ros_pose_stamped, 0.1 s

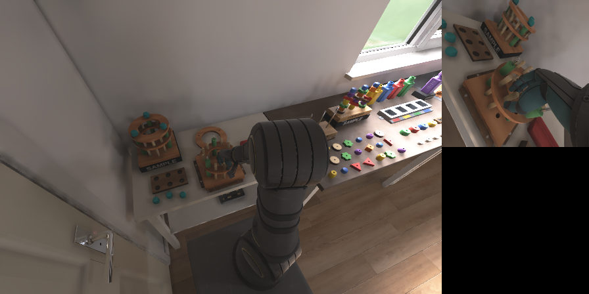R 405 -26 124, 4 2 -100, 94 34 4, 22, tips 13 22 104, 20 56 105, 6 57 106. Base. Camera 12 132 743, 61 -22 -76, -34 -94 0
pose: {position: {x: 0.4049, y: -0.0259, z: 0.1236}, orientation: {x: 0.574, y: 0.818, z: 0.018, w: 0.010}}
gripper: {position: 0.0218}
thumb: {thumb_x: 0.0129, thumb_y: 0.0220, thumb_z: 0.1044}
index: {index_x: 0.0199, index_y: 0.0561, index_z: 0.1054}
middle: {middle_x: 0.0059, middle_y: 0.0566, middle_z: 0.1057}
base: {forward: 0.0000, left: 0.0000, turn_left: 0.000}

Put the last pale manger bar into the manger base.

pose: {position: {x: 0.4054, y: -0.0289, z: 0.1513}, orientation: {x: 0.574, y: 0.818, z: 0.018, w: 0.010}}
gripper: {position: 0.0222}
thumb: {thumb_x: 0.0130, thumb_y: 0.0218, thumb_z: 0.1044}
middle: {middle_x: 0.0059, middle_y: 0.0567, middle_z: 0.1057}
base: {forward: 0.0001, left: -0.0001, turn_left: 0.000}
